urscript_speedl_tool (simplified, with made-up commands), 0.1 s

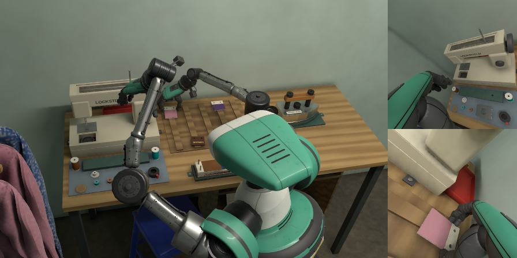R -64 1182 1440, -3 99 10, -99 -2 -12, 51, tips 15 14 124, 24 79 125, 7 80 125, -10 40 60, -21 40 54. L -139 830 1016, 0 100 0, 80 0 -60, 96, tips 15 12 123, 21 -106 124, 4 -106 125, -13 -107 122, -28 -104 102. Base. Camera 1986, 3 67 74, 100 -4 0

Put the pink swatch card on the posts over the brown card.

right: speedl(in_tool([-0.005, 0.002, -0.025, 0.00, 0.00, 0.00]), a=5)
right: rq_move(159)
right: set_thumb([0.000, 0.000, 0.000])
right: set_index([0.000, 0.000, 0.000])
right: set_middle([0.000, 0.000, 0.000])
right: set_ring([0.001, 0.009, -0.017])
right: set_little([-0.009, 0.002, -0.014])
left: speedl(in_tool([0.000, 0.000, 0.000, 0.00, 0.00, 0.00]), a=5)
left: rq_move(0)
left: set_thumb([0.000, 0.000, 0.000])
left: set_index([0.000, 0.000, 0.000])
left: set_middle([0.000, 0.000, 0.000])
left: set_ring([0.000, 0.000, 0.000])
left: set_little([0.000, 0.000, 0.000])
set_base([0.000, 0.000, 0.00])
